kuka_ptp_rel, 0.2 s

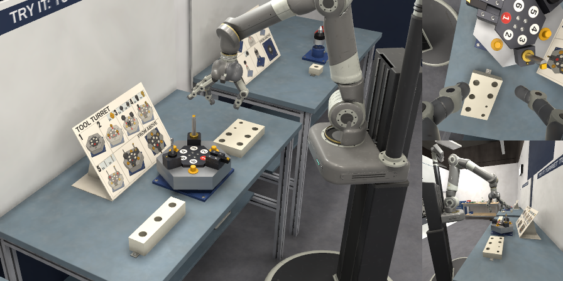R joints 16 7 -18 116 -13 62 -32, 445 -241 1079, 7 -2 -100, 94 -34 7, 70, tips 0 -48 174, 30 124 157, 0 45 177, -30 124 157. Torso joints 773. Base. Camera 699 1713 2133, -9 -84 -53, -99 10 1

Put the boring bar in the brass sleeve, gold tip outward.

PTP_REL {A1 0.34, A2 -1.15, A3 -0.30, A4 1.94, A5 0.03, A6 -1.02, A7 -0.24}
